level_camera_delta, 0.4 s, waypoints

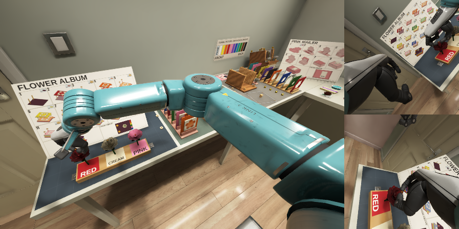R -312 356 236, -4 100 4, -97 -5 25, 1, tips 18 34 106, 19 56 108, 6 44 65. L -470 258 98, 0 100 0, 26 0 -97, 24, tips 16 -19 106, 17 -74 108, 6 -43 74. Base. Head -28 40. Camera 459, 0 64 77, 100 0 0

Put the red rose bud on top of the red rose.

R499507501t501503498i501496498m500500500 L500500500500500500501t500500500i500500500m500500500 B500500500
